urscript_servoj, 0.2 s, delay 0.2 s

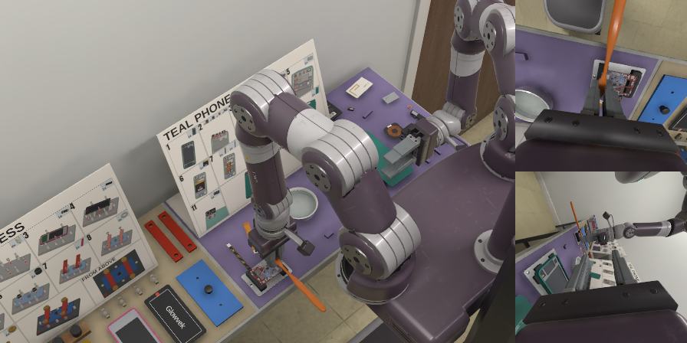R joints 31 56 53 84 -120 -83 80, 271 -93 135, 0 100 -1, 1 1 100, 40. L joints 5 36 42 111 2 -10 -7, 308 213 35, 1 1 -100, 0 100 1, 12. Torso joints 802. Base. Camera -296 679 1401, 48 -35 -81, -63 -77 -4
servoj([0.5391, 0.9761, 0.9178, 1.4648, -2.1014, -1.4530, 1.3924]) # right
rq_move(147) # right
servoj([0.0945, 0.6288, 0.7289, 1.9434, 0.0271, -0.1664, -0.1219]) # left
rq_move(223) # left
set_torso([0.802])
set_base([0.000, 0.000, 0.0000])

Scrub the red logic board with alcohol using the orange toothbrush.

servoj([0.5403, 0.9746, 0.9189, 1.4665, -2.1025, -1.4520, 1.3907]) # right
servoj([0.0964, 0.5769, 0.7176, 1.9822, 0.0181, -0.1475, -0.1156]) # left
rq_move(255) # left
set_base([0.000, 0.000, 0.0001])
